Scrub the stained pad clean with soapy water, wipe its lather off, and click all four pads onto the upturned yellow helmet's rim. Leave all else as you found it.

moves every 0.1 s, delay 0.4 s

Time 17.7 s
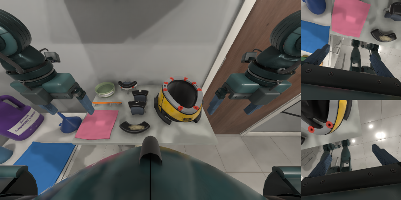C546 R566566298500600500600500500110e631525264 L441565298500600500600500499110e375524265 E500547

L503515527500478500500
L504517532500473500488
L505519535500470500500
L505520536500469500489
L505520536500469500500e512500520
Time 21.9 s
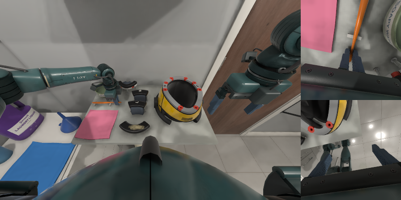C546 R566565298500600500600500500110e631525264 L452617351500600500501500600010e402540299 E500547

L486475513500500512500
L480482520500500512500
L472490527500500512500
L468496532500500511500
L468498533500500510500
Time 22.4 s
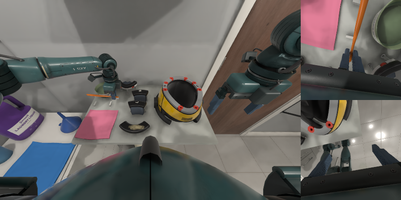C546 R566565298500600500600500500110e631525264 L450604353485599501501499600010e405534301 E500547

L470499530500500510500
L477499524501500508500
L484499517501500506500
L491499509
L497500503
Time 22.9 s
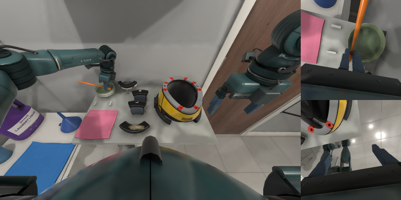C546 R566565298500600500600500500110e631525264 L434600369465594500501501600010e414532306 E500547

hold
hold
hold
hold
L499510500
L499519501
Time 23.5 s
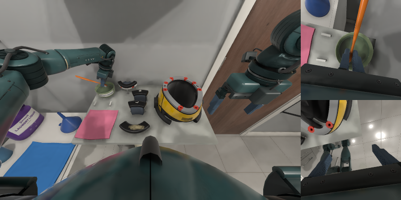C546 R566565298500600500600500500110e631525264 L428600375458591500501500600010e420533308 E500547

L499523501500500501500
L499521500
L500520500
L500516500
L500510500
hold
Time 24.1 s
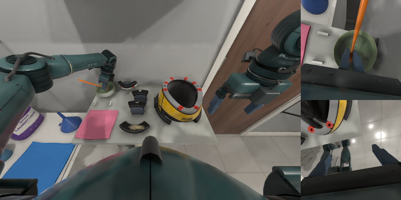C546 R566565298500600500600500500110e631525264 L428607375458591500501500600010e421537309 E500547

hold
hold
L500488500
L500475500
L501464499
